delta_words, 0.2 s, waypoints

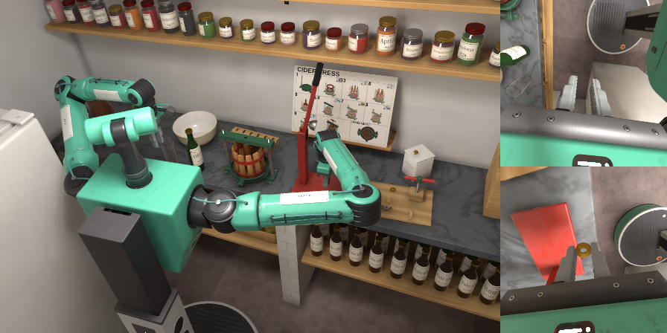R 165 1194 1190, 0 100 1, -38 1 -93, 22. L -437 941 1205, 1 100 -1, -45 0 -89, 21. Base. Camera 1341, -7 67 74, 99 11 0

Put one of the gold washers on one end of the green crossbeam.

R left 62 up 17 away 19 ccw 1 close 22 L right 0 tipaway 0 B500500500
